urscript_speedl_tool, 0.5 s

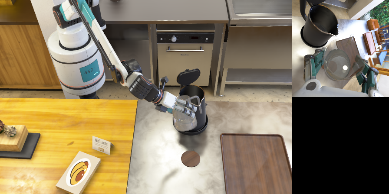R 101 1038 883, 68 73 12, 64 -50 -59, 93. Camera 1305, -4 73 68, 100 6 0

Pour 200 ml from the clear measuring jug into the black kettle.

speedl(in_tool([0.151, 0.049, 0.118, -0.01, -0.04, -0.61]), a=5)
rq_move(88)
